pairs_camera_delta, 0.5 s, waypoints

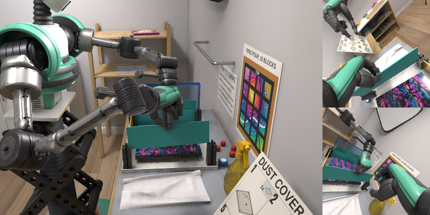R 11 25 753, 24 65 72, 40 -74 53, 17, tips 15 24 124, 16 69 126, 7 44 74, -10 40 66, -21 39 60. L 23 62 942, 8 92 39, -3 -39 92, 0, tips 15 -42 124, 23 -54 125, 7 -53 125, -10 -43 56, -22 -42 51. Base. Camera 613, -2 -92 -39

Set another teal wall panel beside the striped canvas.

R: position x=+0 y=+0 z=+0 grip=-1 thumb thumb_x=+1 thumb_y=+0 thumb_z=+0 index index_x=+0 index_y=+0 index_z=+0 middle middle_x=+0 middle_y=+0 middle_z=+0 ring ring_x=+0 ring_y=+0 ring_z=-1 little little_x=+0 little_y=+0 little_z=+0 | L: position x=+4 y=+9 z=+4 rotation rx=+0.0 ry=-0.7 rz=+1.9 thumb thumb_x=+8 thumb_y=-45 thumb_z=-31 index index_x=-5 index_y=+25 index_z=-14 middle middle_x=-3 middle_y=+24 middle_z=-16 ring ring_x=+0 ring_y=+0 ring_z=+0 little little_x=+0 little_y=+0 little_z=+0 | base forward=+0 left=+0 turn_left=+0.0
